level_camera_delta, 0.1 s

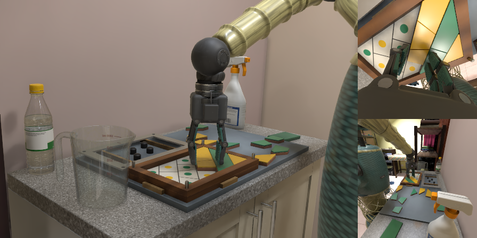R 74 277 825, 1 100 -1, 100 -1 6, 51. Camera 339, 1 23 97, 100 -3 0

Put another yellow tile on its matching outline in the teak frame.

R500486512500508500500
